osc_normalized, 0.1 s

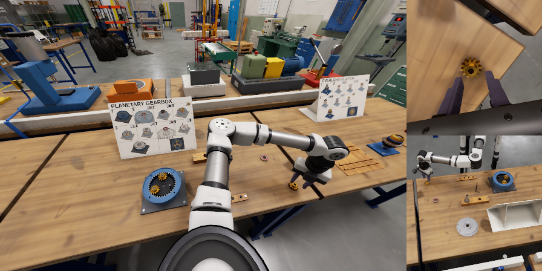R 608 -353 54, -1 0 -100, -43 -90 0, 37. Base. Camera 252 13 607, 72 12 -68, 16 -99 0

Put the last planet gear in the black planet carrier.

[0.019, 0.004, -0.019, 0.000, 0.000, 0.000, 0.33, 0.000, 0.000, 0.000]
